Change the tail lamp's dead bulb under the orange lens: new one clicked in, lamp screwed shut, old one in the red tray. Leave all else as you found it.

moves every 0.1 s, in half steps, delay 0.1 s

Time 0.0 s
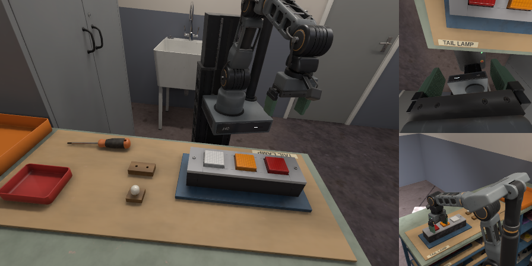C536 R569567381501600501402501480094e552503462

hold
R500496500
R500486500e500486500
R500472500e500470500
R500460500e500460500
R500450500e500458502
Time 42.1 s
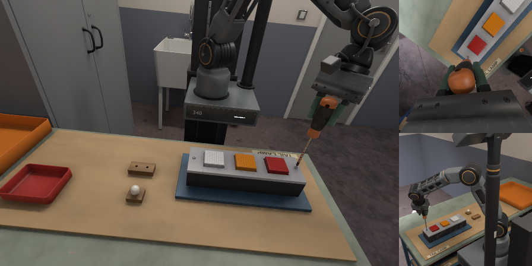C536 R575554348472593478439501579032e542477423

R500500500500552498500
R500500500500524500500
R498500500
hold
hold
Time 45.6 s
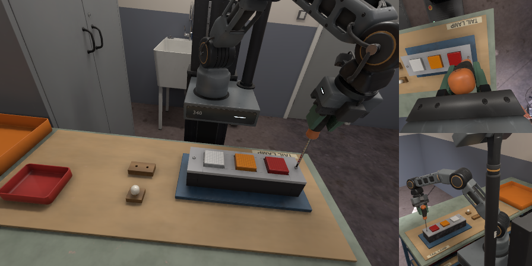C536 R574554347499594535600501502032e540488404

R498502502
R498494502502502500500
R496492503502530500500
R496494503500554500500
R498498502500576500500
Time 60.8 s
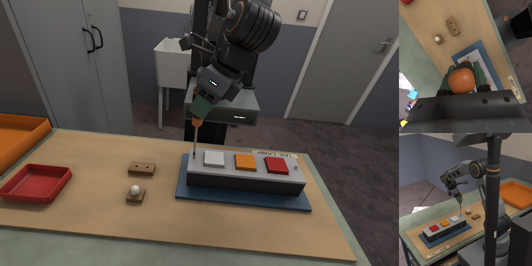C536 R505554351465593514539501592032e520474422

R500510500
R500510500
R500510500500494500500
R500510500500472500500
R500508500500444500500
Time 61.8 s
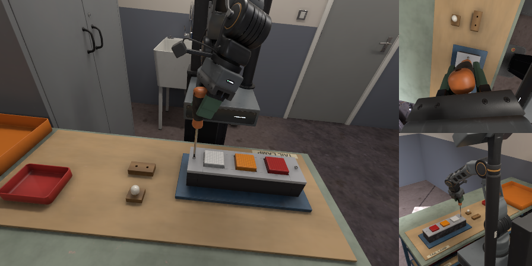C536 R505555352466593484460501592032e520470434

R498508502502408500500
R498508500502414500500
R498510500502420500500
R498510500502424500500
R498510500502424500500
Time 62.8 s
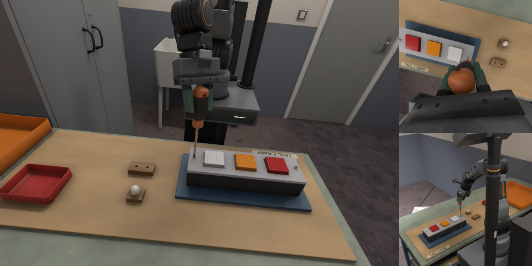C536 R504555352517592466410501457032e516469441

R498512498502390500500
R500512498502386502500
R500512498502386502500
R502512498502386500500
R502512498502384500500
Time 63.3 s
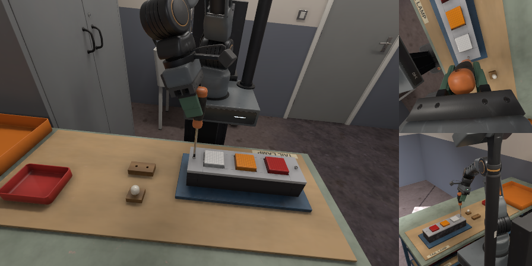C536 R503555351537593497489501401032e510473426

R502512500502386500500
R504512499502388500500
R504512499502396500500
R502512500502418500500
R500506502502448500500
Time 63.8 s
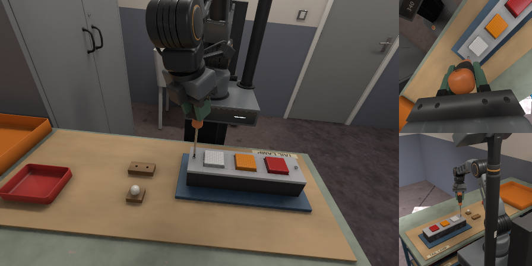C536 R504555350522593530580501440032e510479413

R500498502
R501494504502512500500
R499492504502540500500
R499494504500568500500
R498498502498592500500
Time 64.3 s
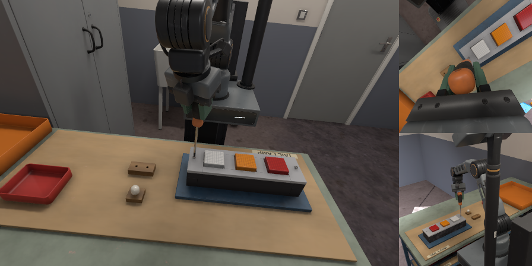C536 R504554351519593533585501447032e511479412

R499498504498606498500
R499498504500610498500
R501498504500610500500
R500500502500610500500
R502500502500612500500
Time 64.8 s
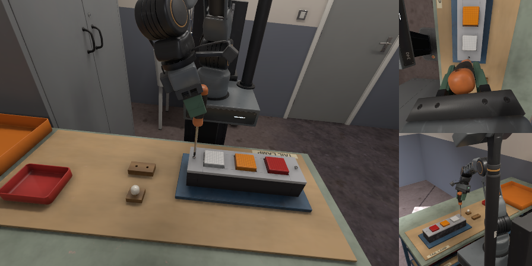C536 R504554352538592502504501400032e510474424

R503498504500610500500
R503498504500608500500
R502498502500606500500
R504498499500602500500
R504498499500590500500
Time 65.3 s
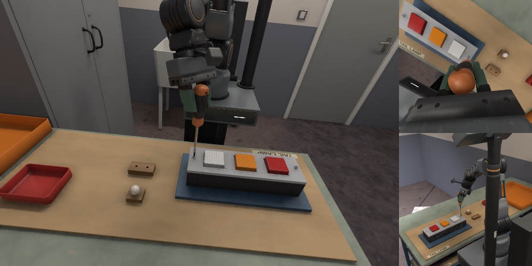C536 R504554352521593469416501446032e516469440

R502500500498582500500
R502500498498578498500
R504498497500578498500
R504500499500578498500
R502500498500580498500
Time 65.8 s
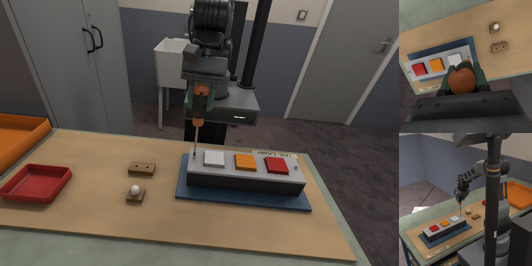C536 R505554352493593463402501522032e519468445

R500500498500584498500
R499500496500590500500
R501500496500598500500
R501500496498608500500
R499500496498612500500
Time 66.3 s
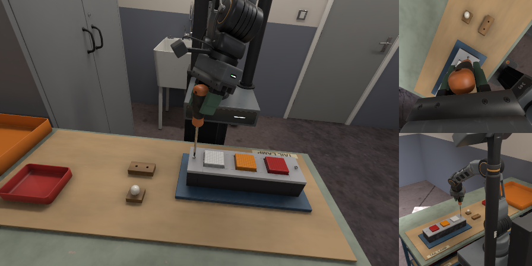C536 R505554352468593481449500586032e520469437

R498500498498608500500
R498500498498588500500
R498500498500564500500
R500500500500534500500
hold
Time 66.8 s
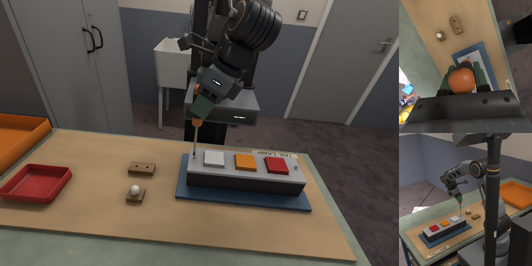C536 R505554351464592512534501594032e520474422

hold
R500500500
hold
R500506500
R500510500
R500512498500502500500
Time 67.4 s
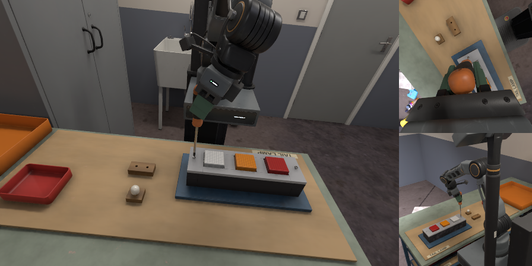C536 R505554351465592514538501592032e520474421

R498510500500496500500
R498510502500472500500
R498510502500444500500
R500510502500416500500
R500510502502396500500
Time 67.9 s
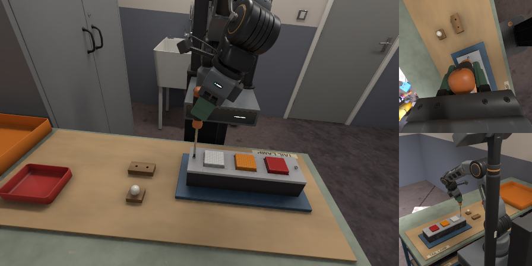C536 R505555351462592506519501598032e521473424

R498510502502386498500
R498510502502388498500
R498510502502398500500
R500510502502408500500
R498510500502416500500
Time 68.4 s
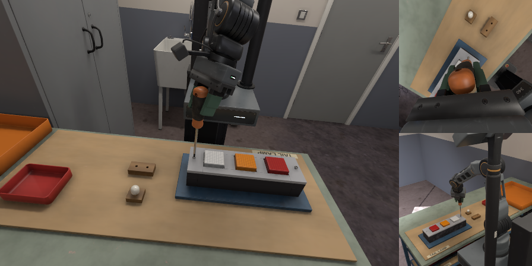C536 R505555352474592472428501570032e519469440

R498510500502420500500
R498510500502422500500
R498510500502424500500
R498510500502424500500
R498510500502422502500
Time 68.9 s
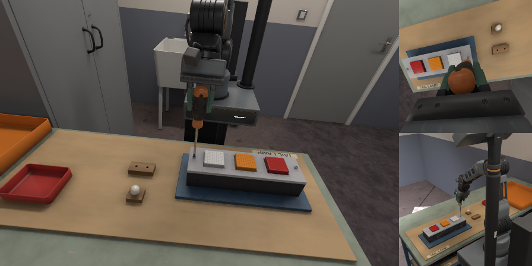C536 R504555352501593462400502502032e518468444

R498510500502414502500
R498510500502402502500
R498512500502394502500
R498512498502390500500
R498512498502386500500
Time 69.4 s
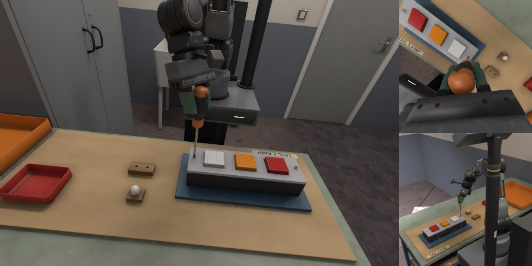C536 R504555352529592475433501426032e514470436

R500512498502386500500
R502512498500386500500
R504512497500386500500
R504512499502386500500
R504512499502386500500
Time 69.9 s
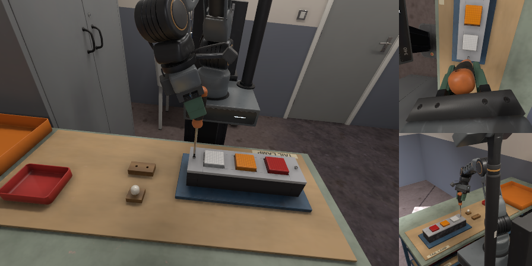C536 R503555351536593512531500405032e509476419

R502512500502396500500
R502512500502418500500
R502506502502448500500
R500498502502480500500
R499494504500512500500
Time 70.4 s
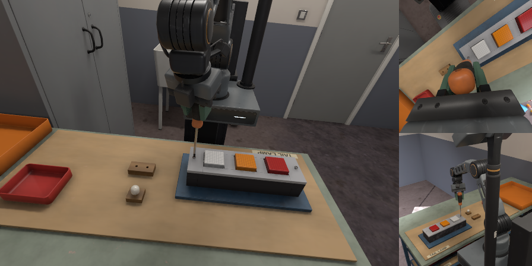C536 R504555350515593534591501458032e511480411

R499492504500540500500
R499494504500568500500
R498498502500592500500
R498500502500606500500
R501498504500612500500
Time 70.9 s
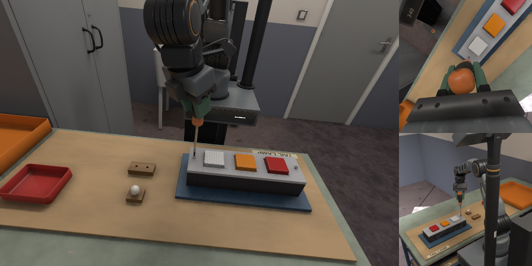C536 R504554351529593524562501422032e509478416

R501498504500612500500
R501498504500612500500
R502498502498610500500
R502498502498610500500
R502500502500610500500
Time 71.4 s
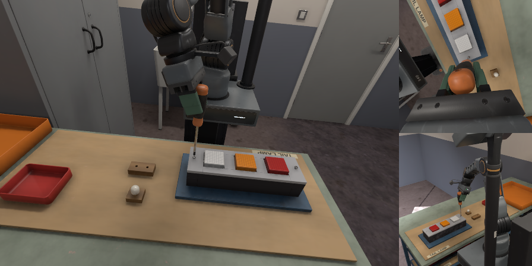C536 R504554352535593487463501407032e512471431

R502500502500606500500
R504498499500602498500
R504498499498590498500
R502500500500582500500
R502500500500580500500
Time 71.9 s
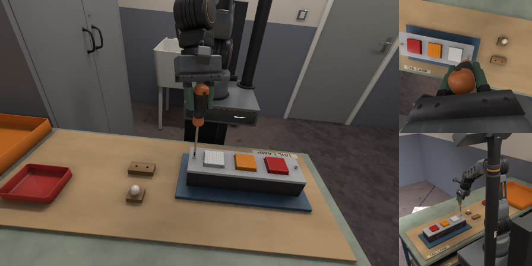C536 R504554352509592463402501478032e517468443

R504498497500578498500
R504498497500578498500
R502500498500580498500
R500500498498584500500
R500500498498588500500
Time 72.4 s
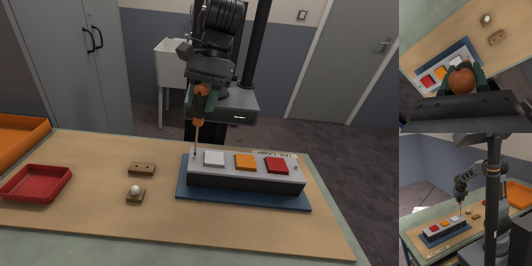C536 R505554352482593467413501550032e519468443

R499500496500600498500
R499500496500608498500
R499500496498610500500
R500500498498608500500
R500500498500590500500
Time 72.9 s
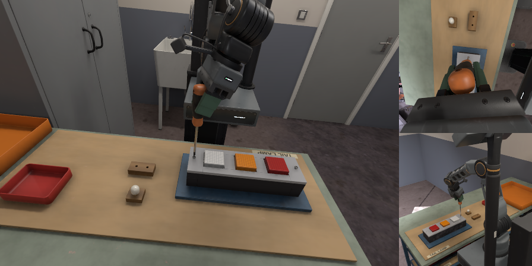C536 R505554351463593495489501599032e520471430

R498502498500564500500
R498500500500534500500
hold
hold
R500500500498500500500
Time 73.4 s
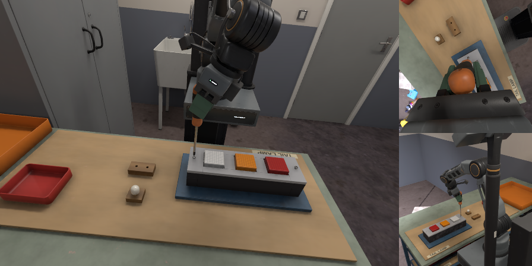C536 R505554351465593514539501592032e520474422

hold
R500500500500500500500
hold
R500506500
R500510500
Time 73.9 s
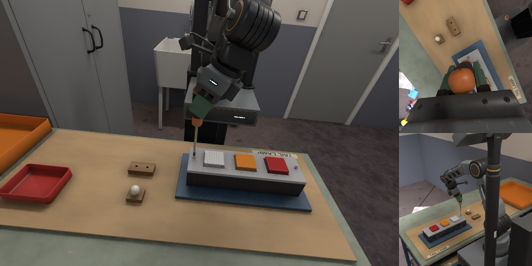C536 R505554351465593514539501592032e520474422

R500512500
R500510500500494500500
R500510500500472500500
R500510500500444500500
R500510502500416500500
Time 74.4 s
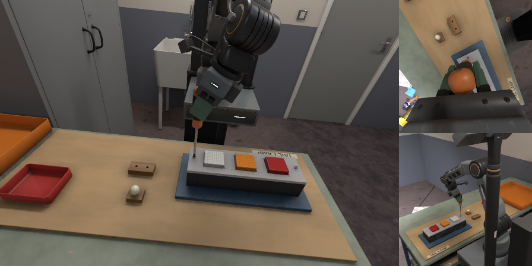C536 R505555351464593510530501595032e521474422

R500510502500396500500
R498510500502388498500
R498510500502390498500
R500510500502400500500
R500510502500408500500
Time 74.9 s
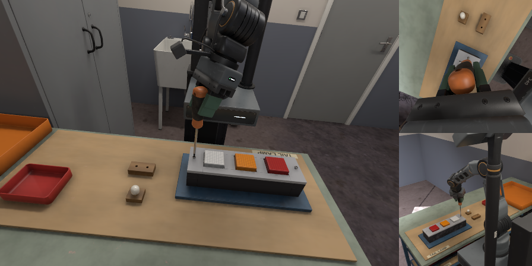C536 R505555352470593477442501582032e520469437

R498510500502414500500
R498510500502420500500
R498510500502424500500
R498510500500426500500
R498510500500424502500
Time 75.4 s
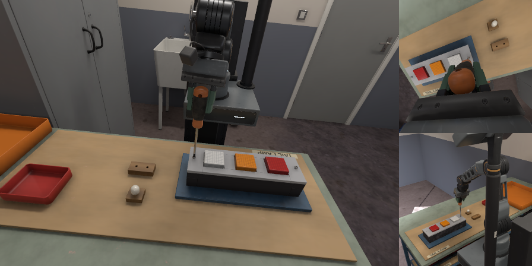C536 R505555352495593462401502516032e518468444

R498510500502424502500
R498510498502414502500
R498512498502402502500
R498512498502394502500
R498512498502388502500
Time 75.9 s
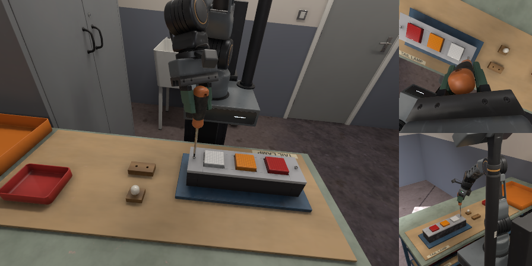C536 R504555352523592470419501442032e515469438

R500512498502386500500
R500512498502386500500
R502512498500386500500
R502512500500386500500
R502512500502386500500
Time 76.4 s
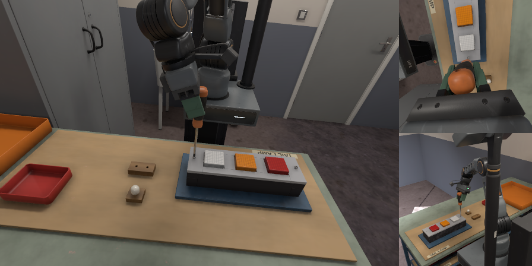C536 R503555351538593505511501401032e509475422

R502512498502386502500
R502512500502398500500
R502512500502420500500
R500506502502448500500
R500498502
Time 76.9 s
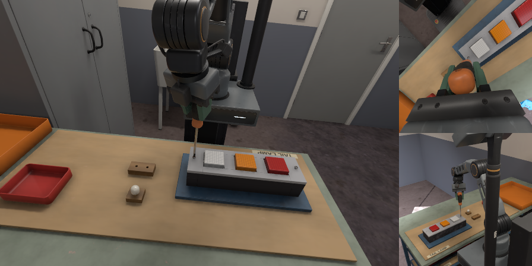C536 R504555350518593533587501451032e511480412

R501494504500512500500
R499492504500540500500
R498494502500568500500
R498498500500592500500
R499500504500606500500
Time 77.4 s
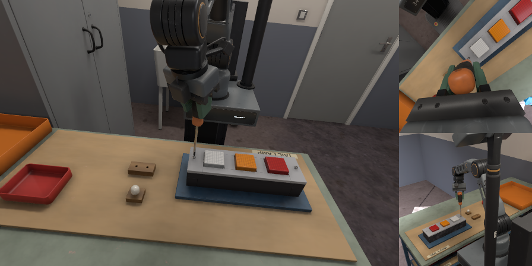C536 R504554351524593529576501435032e510479414

R501498504500612500500
R501498504500612500500
R500498502498610500500
R502500502498610500500
R502500502500610500500
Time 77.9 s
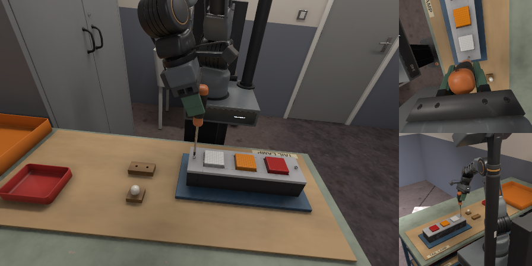C536 R504554352537593494483501402032e511472427

R502498502500610500500
R502498502500608500500
R502498502500602500500
R502498500498590498500
R502500498498582498500
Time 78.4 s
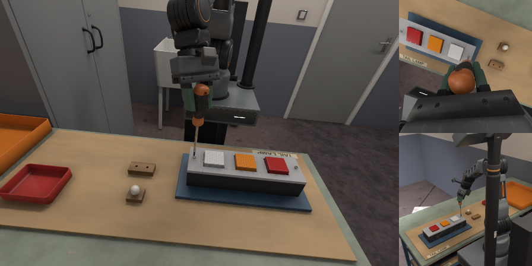C536 R504554352515593466407501463032e517468442

R502500500500578500500
R504498497500578500500
R504498497500578498500
R502500498500580498500
R500500498500584498500
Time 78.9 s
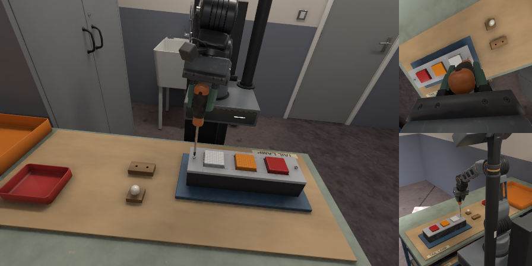C536 R505554352488593465407501536032e519468444

R500500498498588500500
R500500498498598500500
R499500496500608498500
R499500496500612498500
R500502498498608500500
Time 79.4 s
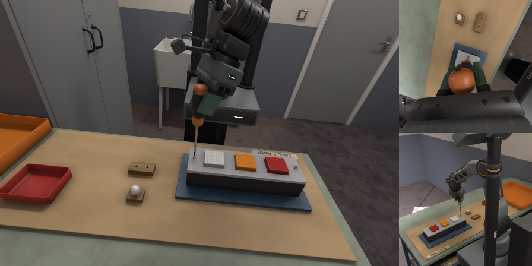C536 R505553351465593487469501595032e520470434

R500502498498588502500
R498500498500564500500
R498500500500534500500
R500500500500510500500
hold
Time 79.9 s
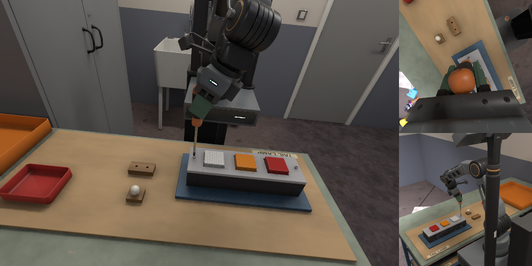C536 R505554351465593514538501592032e520474422

hold
R500504500
R500508500
R500510500
R500510500500496500500
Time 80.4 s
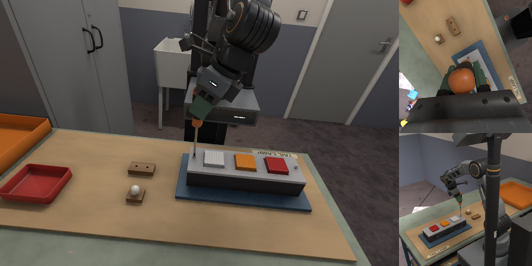C536 R505555351465593514539501592032e520474421

R500510502500474500500
R500510502500448500500
R500510502500418500500
R498510502500396498500
R498510502502388498500
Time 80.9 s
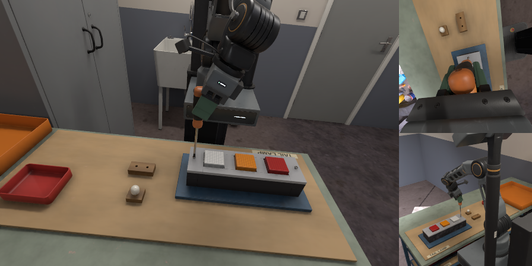C536 R505555351462592500503501600032e521472427

R500510502502390500500
R500510500502400500500
R498510500502410500500
R498510500502416500500
R498510500500420500500
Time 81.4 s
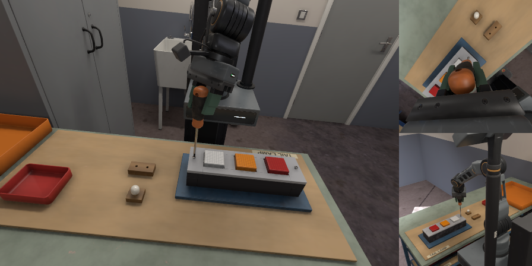C536 R505555352478593469420501560032e519468441

R498510500500424500500
R498510500502424500500
R498510500502422502500
R498510500502422502500
R498510500502418502500
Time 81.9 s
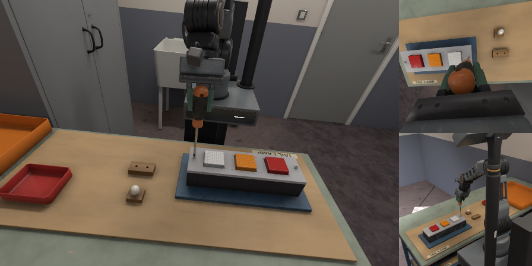C536 R504555352505592462400502490032e518468443

R498512500502404502500
R498512500502394502500
R500512498502390500500
R500512498502386500500
R500512500502386500500
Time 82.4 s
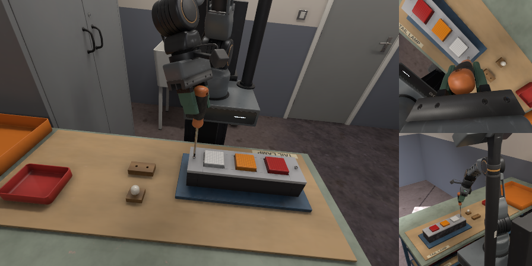C536 R504555352533592480446501416032e513470433

R502512500502386500500
R502512500502384500500
R502512500502386500500
R502512500502386500500
R502512500502394500500
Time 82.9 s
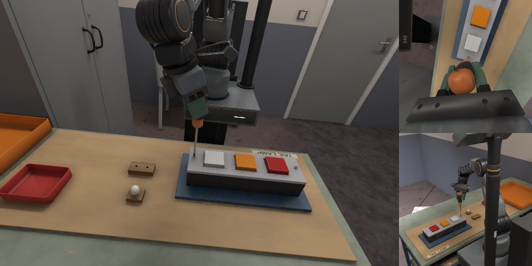C536 R503554351533593518548501412032e509477417

R502512502502414500500
R502508502502442500500
R500500502
R500494502502504500500
R499492504500532500500
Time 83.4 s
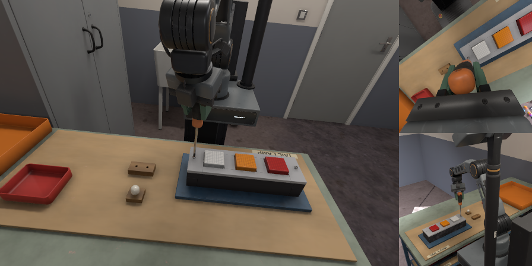C536 R504554351515593535591501459032e511480412

R499494504500556500500
R498498502500580500500
R500500502500594500500
R500498502500600500500
R500498502500602500500
